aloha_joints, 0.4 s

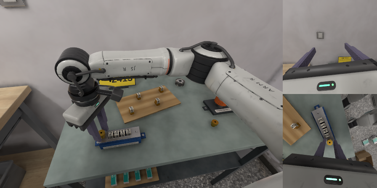R joints 91 10 -86 93 -89 94 -147, 414 24 67, 0 1 -100, -77 64 0, 33. L joints 59 71 -7 133 68 -66 -129, 480 262 462, 94 -32 -7, -30 -93 22, 128. Torso joints 335. Base. Head -20 41. Camera 149 -29 452, 70 -26 -66, -34 -94 0
[1.026, 1.245, -0.115, 2.323, 1.192, -1.146, -2.260, 1.00, 1.584, 0.167, -1.503, 1.622, -1.558, 1.633, -2.560, 0.26, 0.335, 0.000, 0.000, 0.000, -0.348, 0.723]

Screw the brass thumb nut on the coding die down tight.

[1.027, 1.244, -0.116, 2.323, 1.192, -1.147, -2.260, 1.00, 1.586, 0.162, -1.505, 1.615, -1.555, 1.638, -2.560, 0.00, 0.335, 0.000, 0.000, 0.000, -0.347, 0.723]
